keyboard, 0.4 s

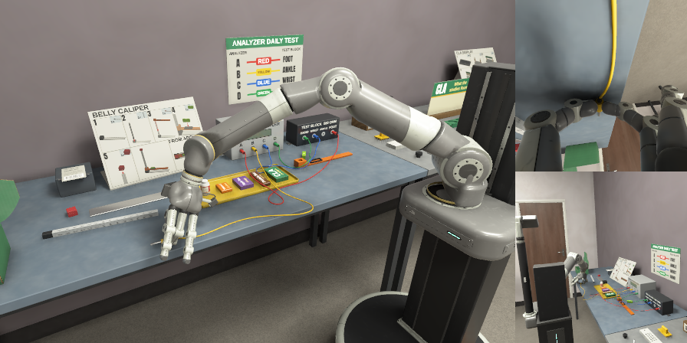R -259 592 784, -37 87 -31, 41 -14 -90, 6, tips 0 -18 159, 30 108 170, 0 11 161, -30 105 171. Base. Camera 604, 0 43 90, 100 1 0

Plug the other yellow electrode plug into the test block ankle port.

> d4 r38 w4 e1 x6 ring 0 -5 2
